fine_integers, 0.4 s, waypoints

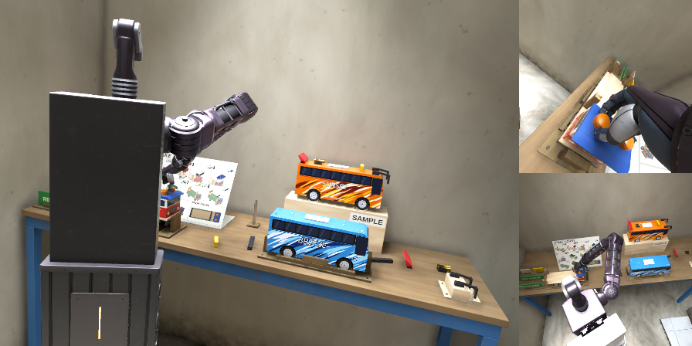R 440 -92 949, -1 -1 -100, 44 90 -1, 20, tips 12 23 104, 20 55 105, 5 56 105, -9 35 47, -18 35 43. Base. Camera -1021 -190 1358, 96 -18 -20, -16 -98 11
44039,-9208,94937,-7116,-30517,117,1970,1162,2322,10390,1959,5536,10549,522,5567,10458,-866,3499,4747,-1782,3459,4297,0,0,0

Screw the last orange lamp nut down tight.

43927,-9287,94861,-11000,-29255,98,511,1507,3403,10188,1868,4943,10405,506,5031,10276,-884,3513,4716,-1782,3559,4297,-10,13,4
